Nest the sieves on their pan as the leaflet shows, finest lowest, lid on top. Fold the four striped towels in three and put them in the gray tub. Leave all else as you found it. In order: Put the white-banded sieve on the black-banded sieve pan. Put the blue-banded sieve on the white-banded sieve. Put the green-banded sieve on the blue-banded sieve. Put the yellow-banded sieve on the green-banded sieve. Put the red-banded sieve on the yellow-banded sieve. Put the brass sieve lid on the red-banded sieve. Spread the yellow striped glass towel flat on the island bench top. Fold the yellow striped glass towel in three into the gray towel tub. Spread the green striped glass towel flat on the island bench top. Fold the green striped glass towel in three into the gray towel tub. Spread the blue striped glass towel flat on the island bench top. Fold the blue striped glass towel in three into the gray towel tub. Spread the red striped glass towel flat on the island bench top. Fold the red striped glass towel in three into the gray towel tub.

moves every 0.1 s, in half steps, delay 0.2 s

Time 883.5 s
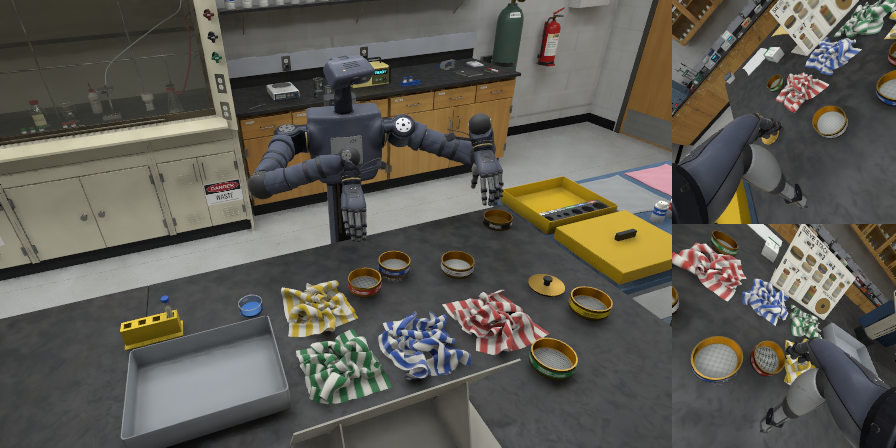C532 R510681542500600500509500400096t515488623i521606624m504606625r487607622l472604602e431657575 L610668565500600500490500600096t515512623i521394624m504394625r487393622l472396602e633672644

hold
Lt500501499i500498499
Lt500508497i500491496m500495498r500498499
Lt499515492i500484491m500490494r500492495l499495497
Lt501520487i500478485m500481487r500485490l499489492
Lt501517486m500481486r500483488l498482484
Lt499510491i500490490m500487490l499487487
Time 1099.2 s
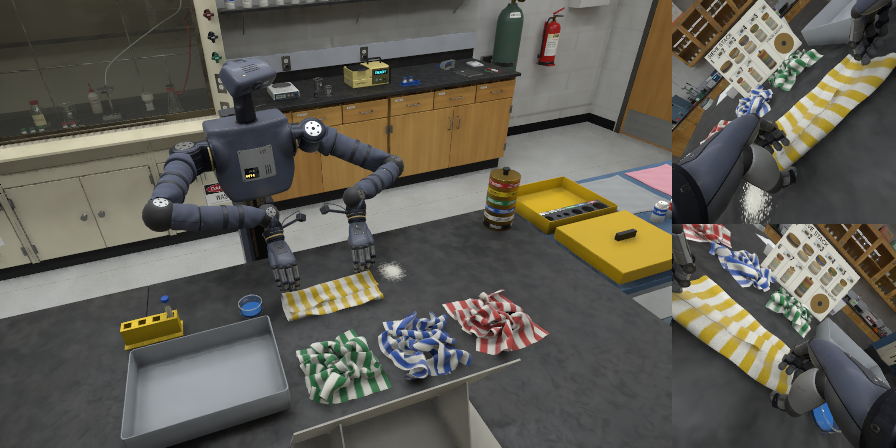C532 R456711511506599486540485410034t515522624i521572625m504572625r487572622l473574609e370645512 L507711531502599485488515598035t515478624i521428625m504429625r487428622l472426609e544672632

hold
R500506500 L500504500
R500510500 L500510500
R498516500 L500518500
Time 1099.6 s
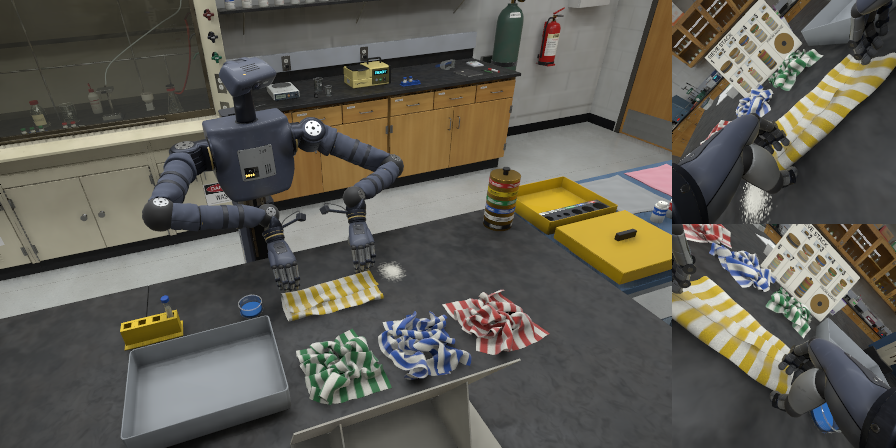C532 R456711511506599486540485410034t515522624i521572625m504572625r487572622l473574609e370645512 L507711531502599485488515598035t515478624i521428625m504429625r487428622l473426609e544672632

R498522500 L500524500
R500526498 L500526500502502500500
R500526498 L500524498
R500520500 L500518498500500500500
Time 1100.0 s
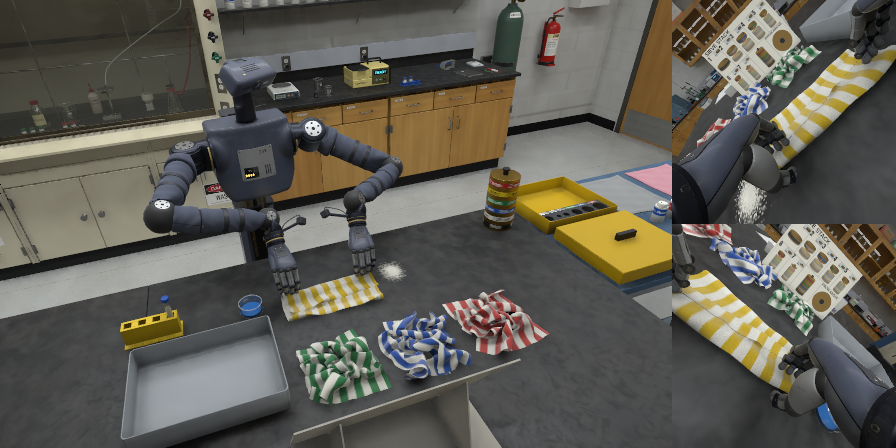C532 R456715511506599486540485410034t515522624i521572625m504572625r487572622l473574609e370647512 L507715531502599485488515598035t515478624i521428625m504429625r487428622l473426609e544673632

R500512500 L500512500
R500506500
hold
Lt501501501
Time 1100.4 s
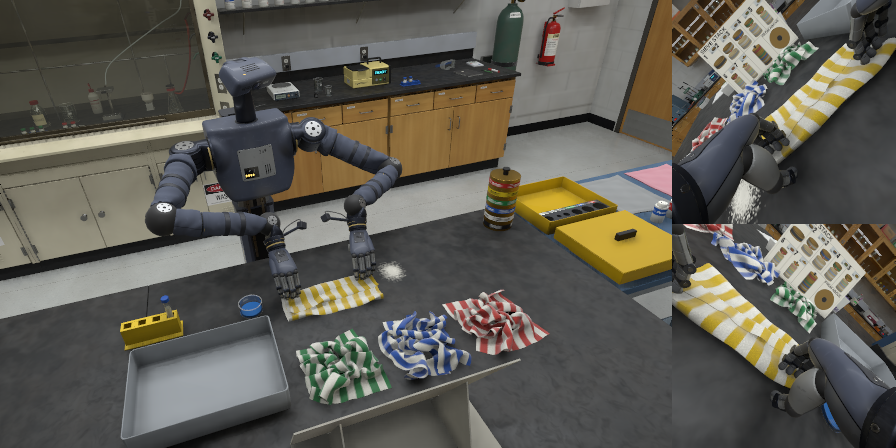C532 R456718511506599486540485410034t515522624i521572625m504572625r487572622l473574609e370650512 L507718530502599485489515598034t515477624i521428625m504429625r487428622l472426609e543674632

Rt500499501
Rt500503501i500496500m500496500r500496500l500496500 Lt501498501i500504500m500504500r500504500l500504500
Rt500504500i500495500m500495500r500495500 Lt500496500i500505500m500505500r500505500l500505500
Rt500505500i500495500m500495500r500495500l500496500 Lt500495500m500505500r500505500l500505500
Rt501506500i500495500m500495500r500495500l500495500 L500506498t500495500i500505500m500505500r500505500l500505500
Ri500495500m500495500r500495500l500495500 Lt500495500i500505500m500505500r500505500l500505500
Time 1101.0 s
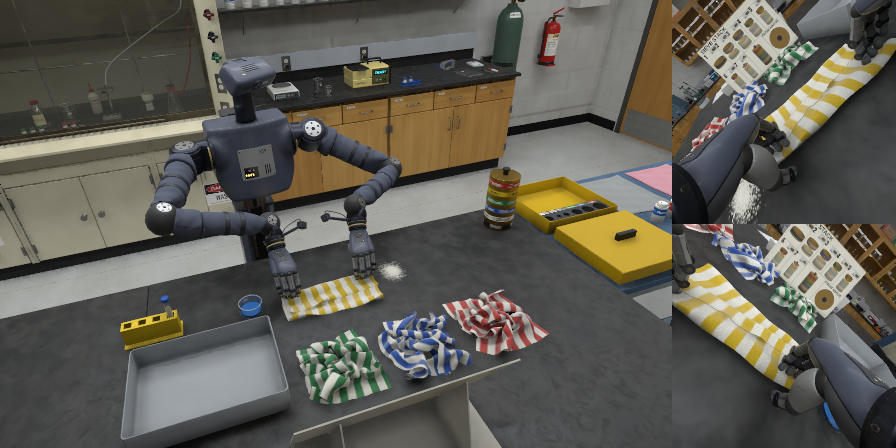C532 R456718511506599487540485410030t514524625i521569625m504569625r487569622l473571609e370650512 L507718531502599485489515598030t515476625i521431625m504432625r487431622l472429609e543674632

Rt500506500i500495500m500495500r500495500l500495500 Lt501495500i500505500m500505500r500505500l500505500
Rt500506500i500495500m500495500r500495500l500494500 Lt501494500i500505500m500505500r500505500l500505500
Rt500506500i500495500m500495500r500495500l500494500 Lt501494500i500505500m500505500r500505500l500505500
Rt500506500i500495500m500495500r500495500l500494500 Lt500494500i500505500m500505500r500505500l500505500
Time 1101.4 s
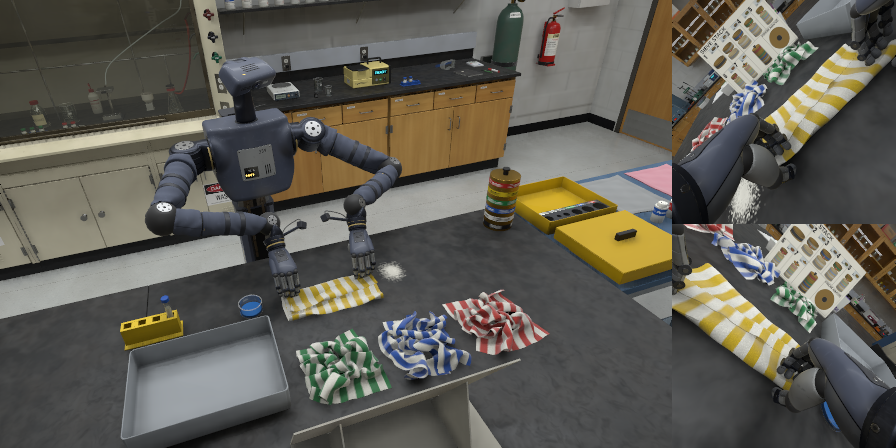C532 R456718511506599487540485410020t515528625i521563625m504563625r487563622l472565609e370650512 L507718531502599485489515598020t514472625i521437625m504437625r487437622l472435609e543674632

Rt500507500i500495500m500495500r500495500l500494500 Lt500494500i500505500m500505500r500505500l500505500
Rt500507499i500495500m500495500r500495500l500494500 Lt500494500i500506500m500505500r500505500l500505500
Rt500507499i500494500m500494500r500495500l500494500 Lt500493500i500506500m500506500r500505500l500505500
Rt500507499i500494499m500494499r500495500l500494500 Lt500492499i500507499m500507499r500506500l500506500
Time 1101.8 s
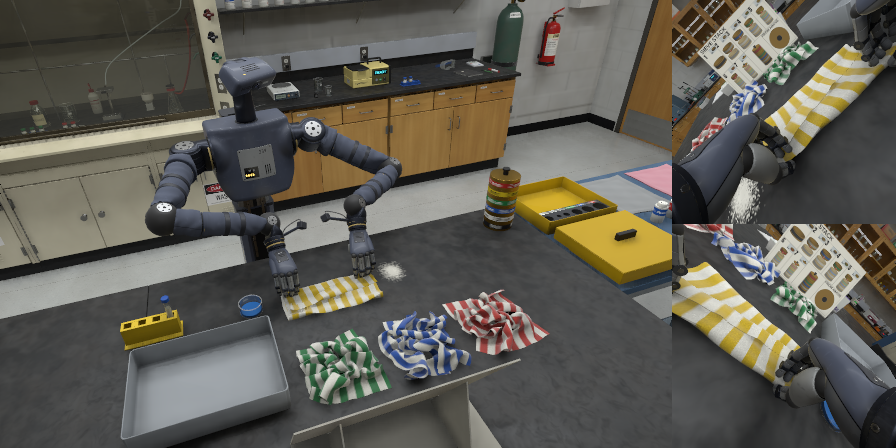C532 R456718511506599487540485410007t515534625i521557626m504557626r487557622l472558610e371650512 L507718530502599485489515598009t515467625i521442626m504443626r487443622l472441609e543674632

Ri500493498m500494499r500495500l501495500 Lt500495499i500507499m500508499r500506500l501506500
Rt501511497i500494498m500496498r500494500 Lt499494498m500504498r500506499l501505500
Rt503528488i498485494m501491496 Lt501476492i499510496m501508496
Rt506542477i497477489m501487493 Lt503460482i498517492m501512494r501503499
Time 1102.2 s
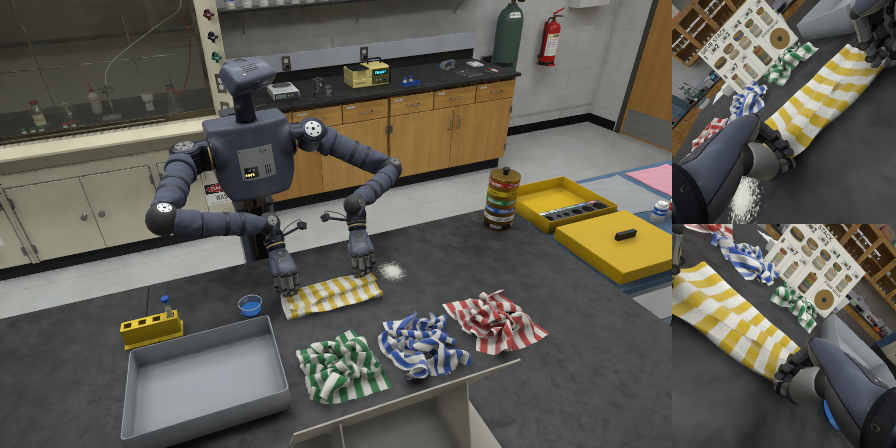C532 R456718511506599486540485410001t515537626i521552626m504554626r487551622l472551610e371650512 L507718530502599485489515598004t516465626i521448626m503445627r487449622l472448609e543674632

Rt507545473i498474487m501486493 Lt505452472i497524487m502515492
Rm501486493
R498506498 Lt504456473i497527486
Rt506544473i497472486m503487493 Lt504456473
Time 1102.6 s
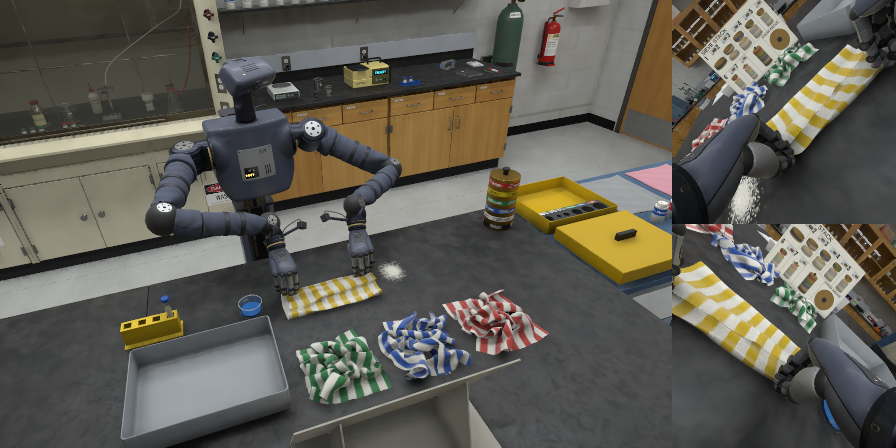C532 R456718511506599486540485410000t515539625i521552626m503552626r487547622l473549610e371650512 L507718530501599485489515598000t518460625i522447626m502451625r487453622l473451609e543675632

hold
Lt504456473i497528486
Rt506544473i496471485m503488494
R498506496 L504504500
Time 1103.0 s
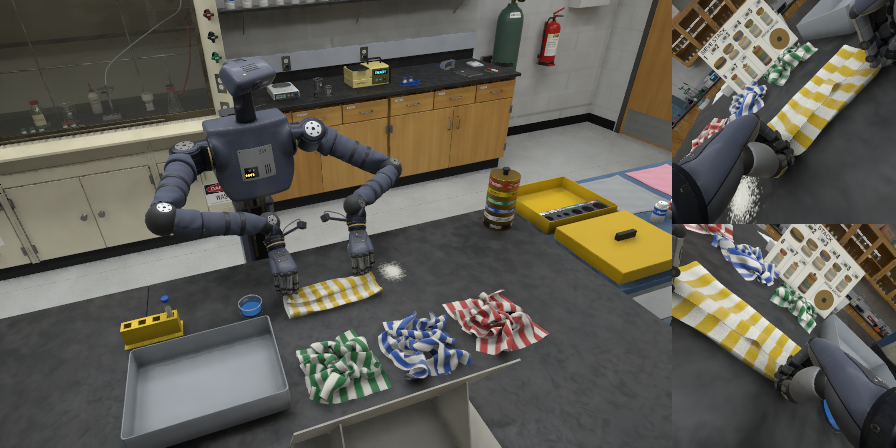C532 R456718511507599486540485410000t515541624i522553626m502549625r487547622l473549610e370650512 L507718530501599485489515598000t517458625i521447626m503453623r488453621l473451609e543675632

R498498496 L504496498t506465477m502508496
R500488494 L504484494
R501472488 L507470488
R503458484 L507456484t507469479
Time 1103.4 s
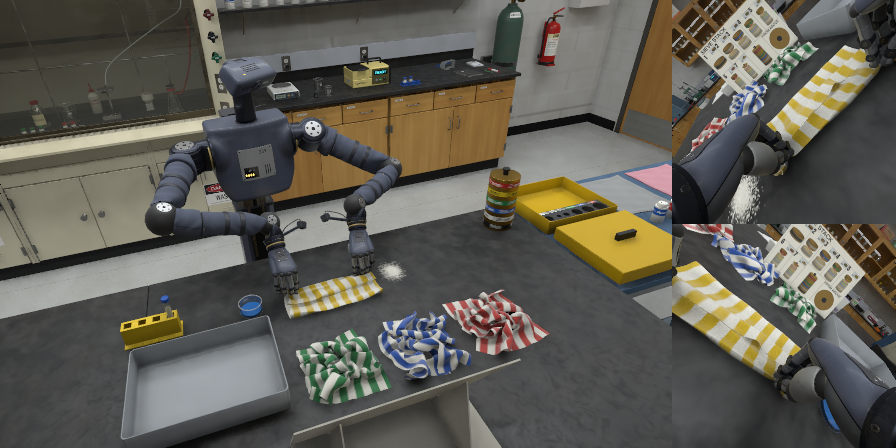C532 R456717511506599486540485410000t516541624i523553627m506550626r487547622l473549610e370649512 L507718530501599485489515598000t515449622i522447626m504453623r488453621l473451609e543674632

R503450482498500500500 L507450482
R505450480496500500500 L508448477498498500500
R508452477496500500500 L508452473496498500500t506468478
R508452475496502498500 L510454471496500500500
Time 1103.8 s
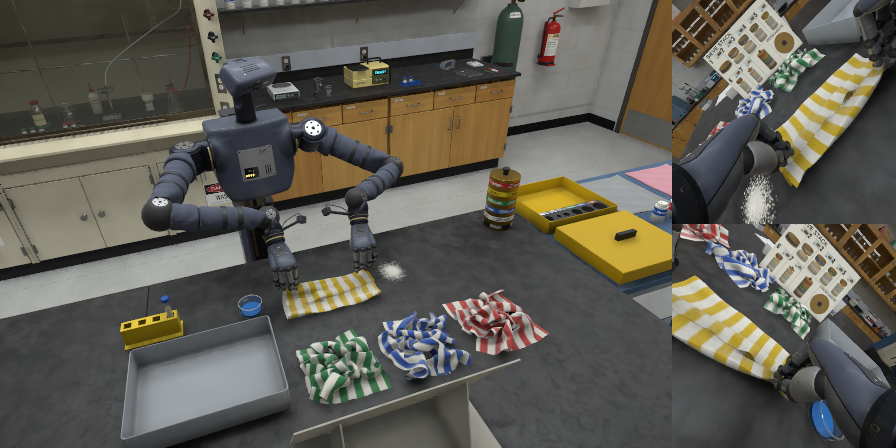C532 R456709508506599486540485410000t516541624i523553627m506550626r487547622l473549610e369644511 L509709527502599485489515598000t515447621i522448626m506459621r488453621l473451609e544672629

R508454473496500498500 L510454471496500498500t502495498i498510496m499495503r500496500l500496500
R508454475496500498500 L508452471494500498500
R508452475496500498500 L508454471494500500500t501497498i498509497m498494504
R508454473496500500500 L508454471496500500500t500500499i498508498m498493504e502480476
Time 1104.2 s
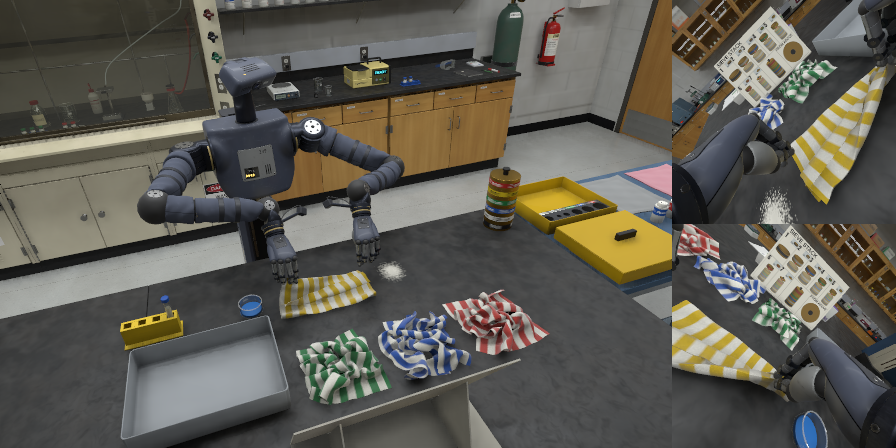C532 R458699502507598483540482410000t516541624i523553627m506550626r487547622l473549610e368638511 L511699521502598483488518598000t515448621i523447626m505459621r488453621l473450609e544669624

R508454473496500498500 L508454471496500500500t500503500i499506498
R508454475496500498500 L508454471496500500500t500506501i499504499m498492505
R506456472496500498500 L508458471496500500500t499508501i500502499m498491505
R506460476496500498500 L508460475496500500500
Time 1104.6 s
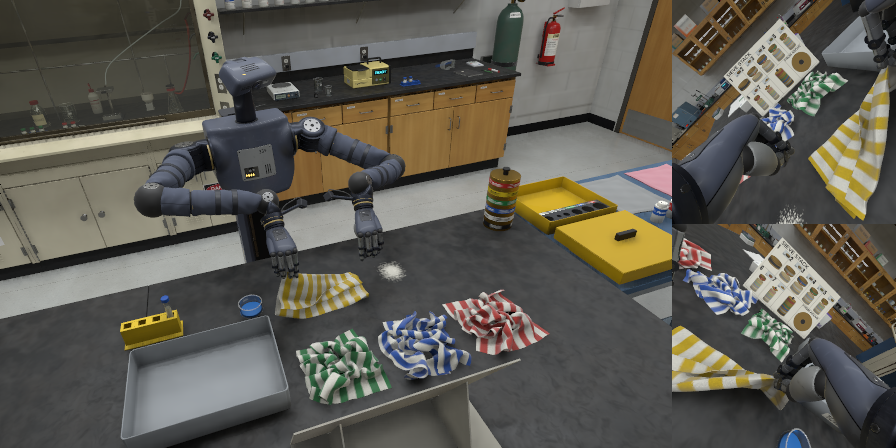C532 R460688496508598480539479411000t516541624i523553627m506550626r487547622l473549610e367633511 L513688514503598479488521597000t514449621i523446627m505459621r488449621l473447609e544666618

R503470482 L505470482t499505501m497490506
R503482490498500500500 L503482488498500500500t498504501m497490506
R502492496 L500492494t498504500i500501500
hold
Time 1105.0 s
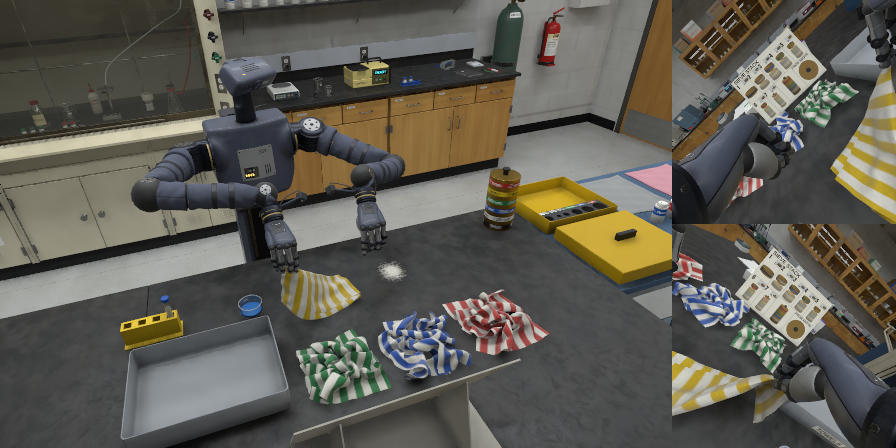C532 R461680491510597478539476411000t516541624i523553627m506550626r487547622l473549610e367629512 L514680508503597477488523597000t515451621i523447626m505460620r488449621l473447609e543663613

Lt497505500
Lm496489506
Li500501500
hold
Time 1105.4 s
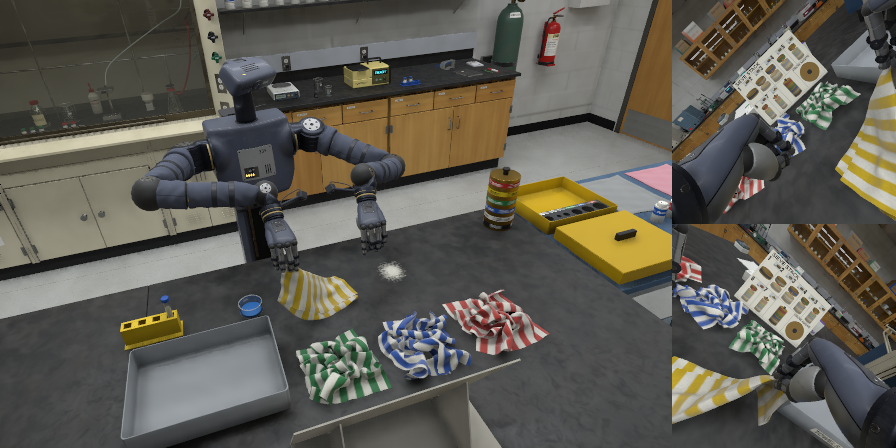C532 R462679490509597478539476411000t516541624i523553627m506550626r487547622l473549610e367629512 L514679508503597476488524596000t515452620i524447627m505461620r488449621l473447609e543663612

hold
hold
Lt496505501
Li501500500
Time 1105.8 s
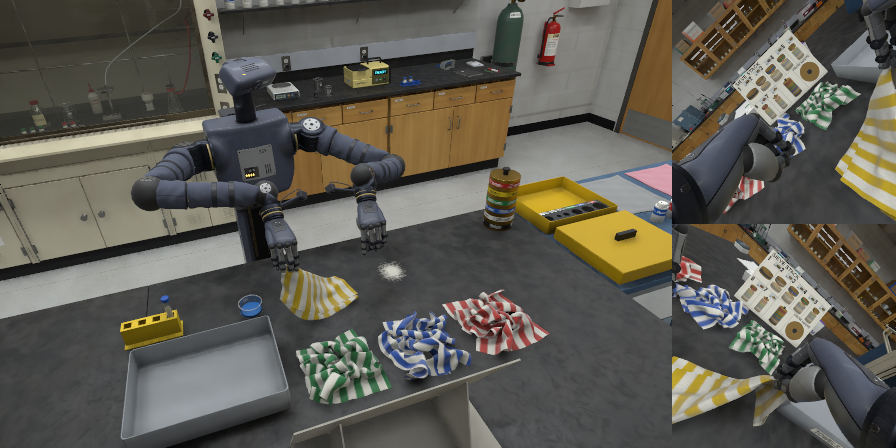C532 R462679490509597477539476411000t516541624i523553627m506550626r487547622l473549610e367629512 L514679508503597476488524596000t515452619i524447627m505461620r488449621l473447609e543663612

Lm496489507
Lt496505501
hold
L500500502t497505500i500499500m497495502
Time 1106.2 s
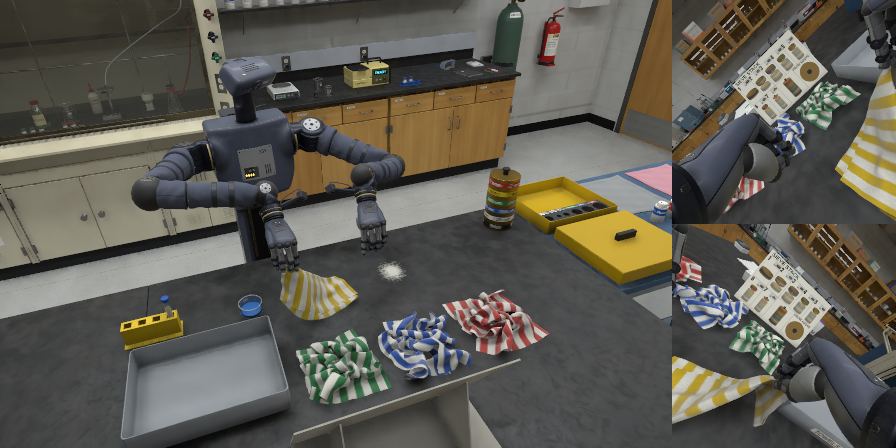C532 R462679490509597477539476411000t516541624i523553627m506550626r487547622l473549610e367629512 L514679508503597476488524596000t516452619i525447627m505460620r488449621l473447609e543663612

R498502500500498500500 L498506506t498511502i500493501m498491502r500494501l498493501
R498504502500496500500 L493516510500498500500t498523503i501482503m497478504r498482502l498486501
R498506504500492500500 L489528519502496500500t500528502i499473502m497474502r499474501l500477500
R496506504500490500500 L484538527504496500500i500477501m500480499r499482499l501483500
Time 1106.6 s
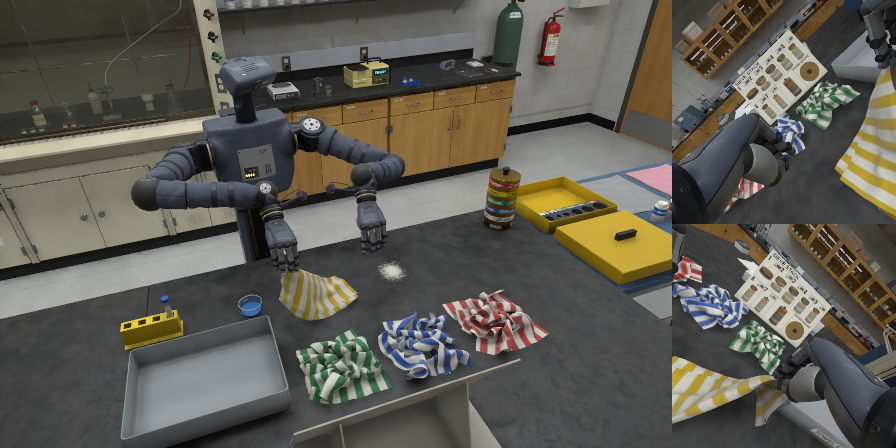C532 R461679490510597478540476411000t516541624i523553627m506550626r487547622l473549610e367629512 L514680508503597476488524596000t512459620i524448626m501449626r487447622l472446610e543663613

R496508504500488498500 L482544531504496500500t502511500i499485498m501492498r501491499
R496508504500488498500 L482546531504496500500t502503501i498493497m501494499r501497499l501494499
R496508502500488500500 L482546531504494500500i498496497m500497500
R496508502498486500500 L480546531504494500500t501499501i498498498r501499499
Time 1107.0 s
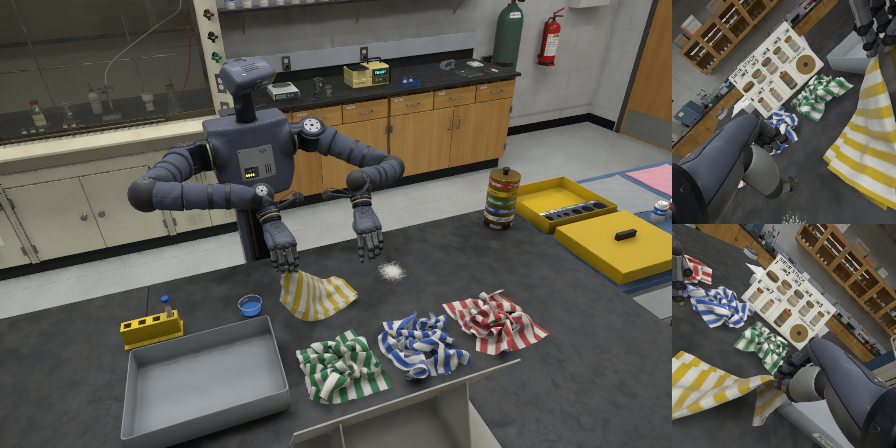C532 R461681491512597478546475415000t516541624i523553627m506550626r487547622l473549610e364630512 L511687513503598478485522596046t512486622i524425630m500424627r486424622l472424610e543666616

R496510502500488500500 L476544528504494500500
R496508504500490500500 L468542524506492500500
R494508502500492498500 L459534515506488502500t501499501
R494508502500494498500 L449526506506486502500i500501500e480522466
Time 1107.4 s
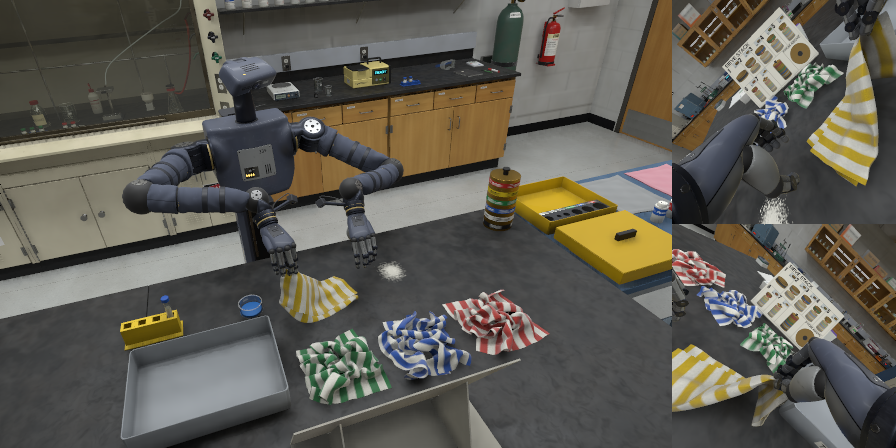C532 R460683491513597479553475419000t516541624i523553627m506550626r487547622l473549610e360631512 L507696519504598481482519596050t514486623i522421626m500421627r487422622l473420609e542671620

R496508502500496500500 L446524504506484500500
R496506502500496500500 L446520502506484500500
R496506502500496500500 L446518500506484502500
R498506502500496500500 L452516500506486502500
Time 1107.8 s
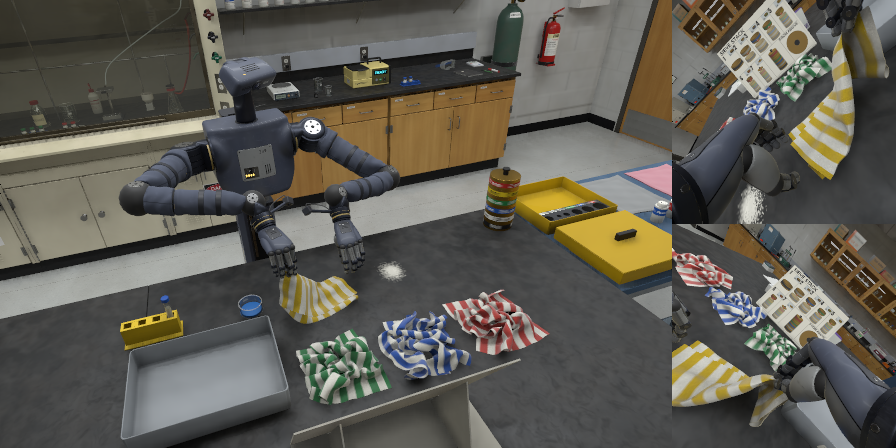C532 R459685492515597480558475422000t516541624i523553627m506550626r487547622l473549610e358632512 L496704523504599486471515594048t514485624i521422626m500421627r487422621l473420609e538676614

R498504502 L464512501504490500500
R498502500500498500500 L478508500502494500500
L490504501
hold
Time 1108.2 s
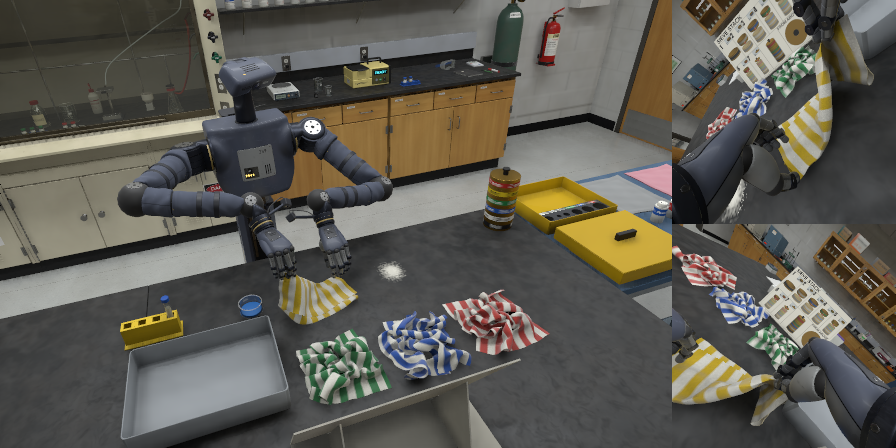C532 R459686492516597480560475424000t516541624i523553627m506550626r487547622l473549610e356633512 L486708523504599490461511591048t514485624i521422626m500421627r487422621l473420609e531682606

hold
hold
hold
hold
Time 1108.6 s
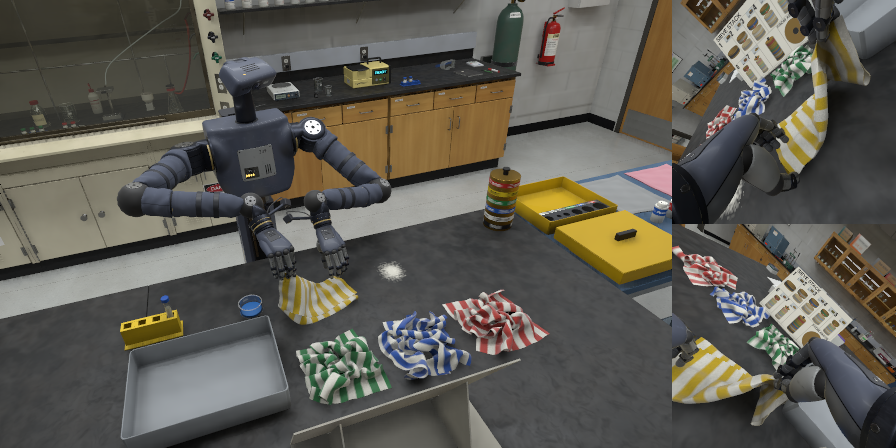C532 R458686492516597480560475424000t516541624i523553627m506550626r487547622l473549610e356633512 L485708523504599491460510591048t514485624i521422626m500421627r487422621l473420609e530682605

L498504498500498500500
L494512498500494500500
L490522495500492500500
L486528493500490500500
L488534493500490500500
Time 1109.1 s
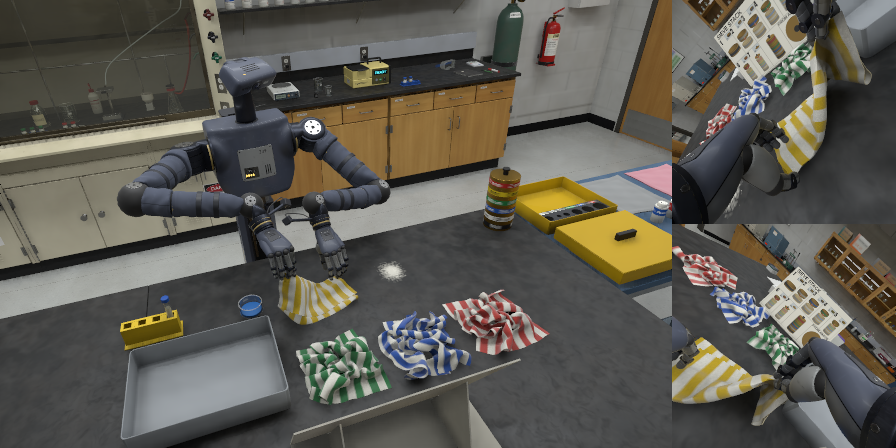C532 R459686492516597480560475424000t516541624i523553627m506550626r487547622l473549610e356633512 L484710523504599491457510590048t514485624i521422626m500421627r487422621l473420609e529683604

L492534495500492500500
L496526498500494500500
L498516500t501499500m501500499e498502500
L498508502
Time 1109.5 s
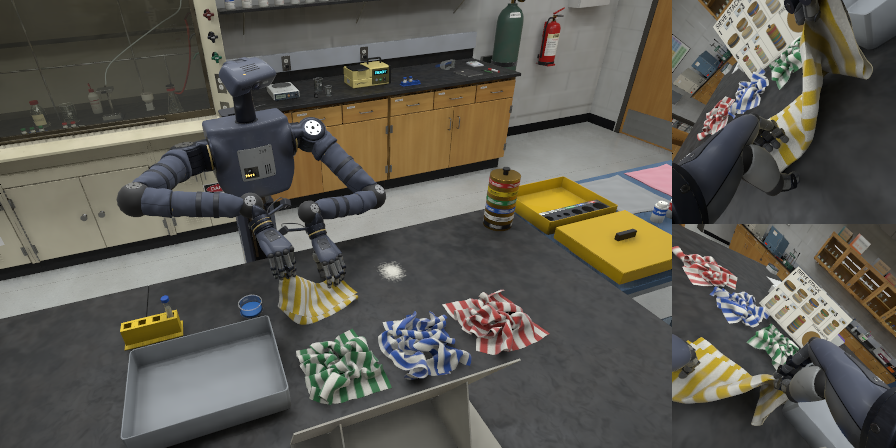C532 R458686492516597480560475424000t516541624i523553627m506550626r487547622l473549610e356633512 L482717521505599491451510587048t514485624i521422626m500421627r487422621l473420609e525687603

Li500500499m502501498
hold
R500500500
Lt501496500i500504500m501505500r500504500l500504500
Lt501495500r500505500l500505500
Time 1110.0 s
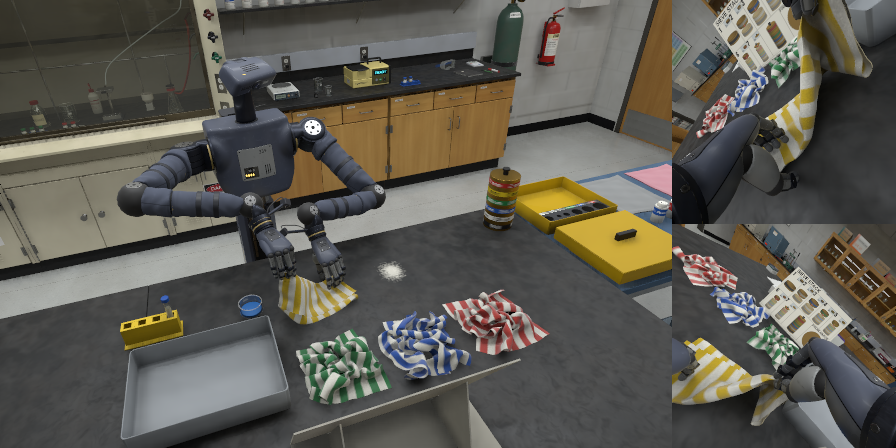C532 R458686492516597480560475424000t516541624i523553627m506550626r487547622l473549610e356633512 L482718522505599491451510586047t514484624i521422625m502422625r487422621l473420609e525687603

Li500504500m501505500
Lt501495500i500504500m501506500r500505500l500505500
Lt501495500i500504500m501505500r500504500l500505500
Li500504500m501505500r500504500l500505500
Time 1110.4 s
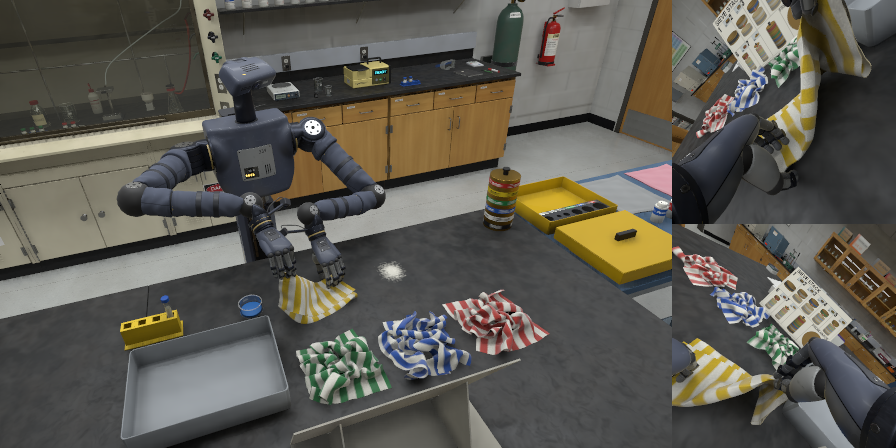C532 R458686492516597480560475424000t516541624i523553627m506550626r487547622l473549610e356633512 L482718522505600491451510586040t514482624i521427625m503427625r487427621l472425609e525687603

Lt501494500i500504500m500505500r500504500l500505500
Lt501494500i500504500m500505500r500504500l500505500
Lt501494500i500504500m500505500r500504500l500505500
Lt500493500i500504501m500506500r500504500l500505500
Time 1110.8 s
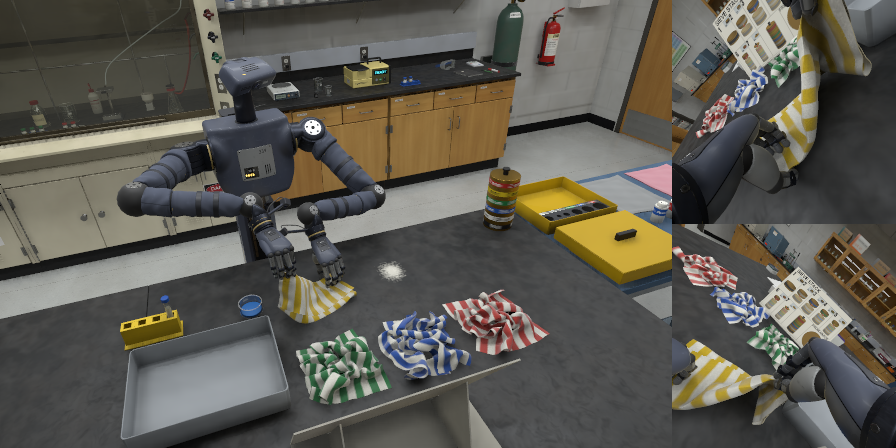C532 R458686492516597480560475424000t516541624i523553627m506550626r487547622l473549610e356633512 L481718522505600491451510586033t514480625i521432625m504434626r487432621l472431609e525687603

Lt500493499i500504500m500506499r500504500l500505500
Lt500492500i500505500m500506500r500504500l500505500
Lt500493500i500507500m500506500r500504500l500506500
Lt500493500m500505500r500504500l500506500
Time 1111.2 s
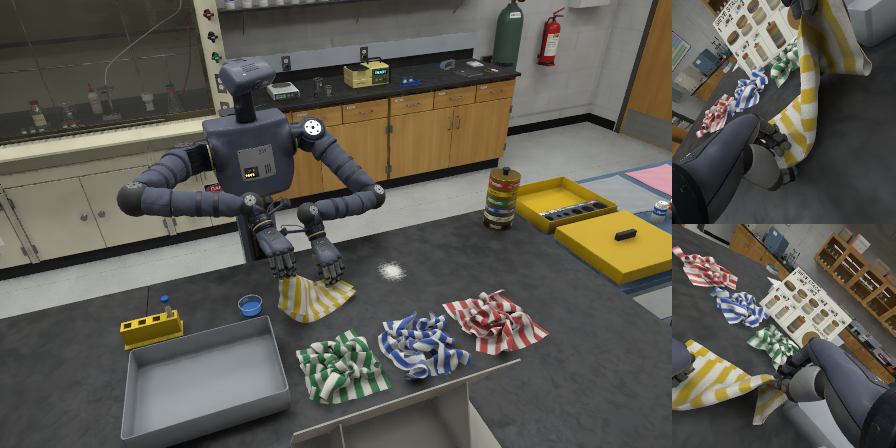C532 R458686492516597480560475424000t516541624i523553627m506550626r487547622l473549610e356633512 L481718522505600491451510586022t515475625i521437626m504440625r487437621l472438609e525687603

Lt501491499i500506499m500506499r500504500l500506500
Lt500491499i500507499m500506499r500504500l501506500
Lt500492499m500505500r500505500l501506500
Lt500493499i500505500m500505500r500505500l501505500
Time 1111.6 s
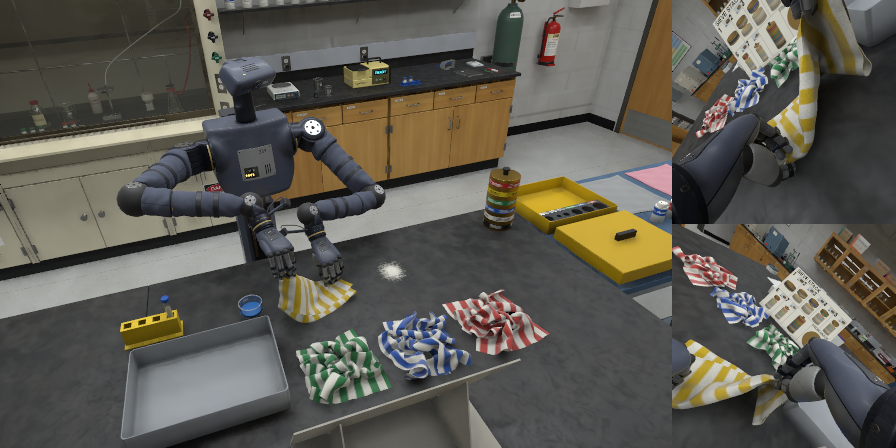C532 R458686492516597480560475424000t516541624i523553627m506550626r487547622l473549610e356633512 L481718522505599491451510586009t515469625i521444625m504447625r487442621l472445609e525687603

Lt500492500i500505500m500505500r500505500
L502504500t500497499i500505499m500501499r500505500
Lt500494498i499503499m501503498r500506500
Lt501485495i499507497m501506497
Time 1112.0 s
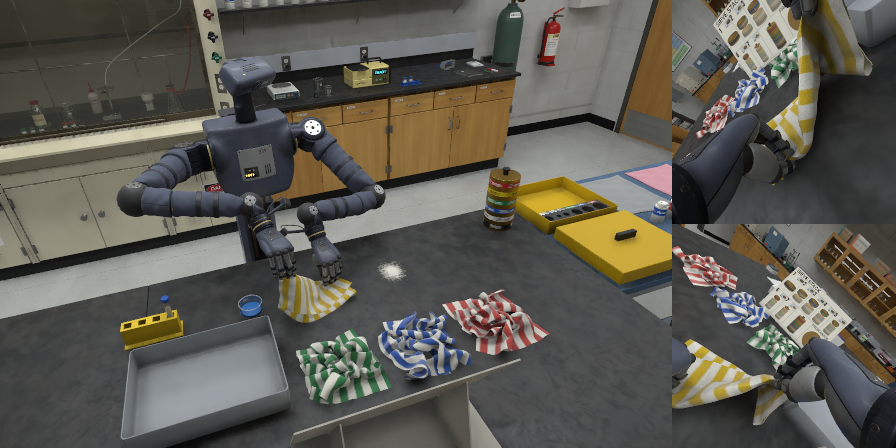C532 R458686492516597480560475424000t516541624i523553627m506550626r487547622l473549610e356633512 L481718521505599491451510586003t515467626i522448626m503449627r487448622l473451610e525687603

Lt501477492i499511496m501508497
Lt502472490i499513495m501509497
hold
hold
